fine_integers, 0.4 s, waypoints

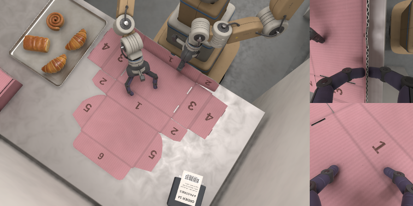R 509 -14 18, 36 40 -84, 75 -66 1, 84, tips 0 -51 146, 0 50 146. L 349 77 51, 31 -4 -95, -95 3 -31, 0, tips 0 16 130, 0 -1 129. Base. Camera 780 220 1360, -18 -12 -98, -53 85 -1
50878,-1417,1789,-25687,-11589,-7544,8449,0,-5112,14593,0,4997,14627,34907,7658,5107,-20228,21071,-3712,41,0,1638,12967,0,-63,12914,0,0,0

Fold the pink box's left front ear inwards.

50678,-1493,1129,-25731,-11595,-7411,8403,0,-5039,14623,0,5092,14656,35030,7664,5076,-20255,21085,-3705,4929,0,3403,12990,0,-3139,12992,-15,1,3
